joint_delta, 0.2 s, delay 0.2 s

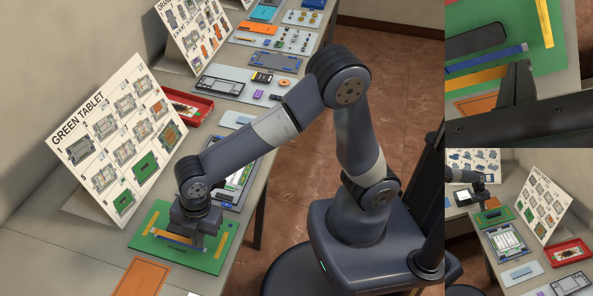R joints -6 30 88 0 62 126, 495 45 835, 0 0 -100, -86 51 0, 0. Torso joints 359. Camera 540 626 1673, -13 -72 -68, -98 18 0

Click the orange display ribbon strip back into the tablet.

R596426584500490405499
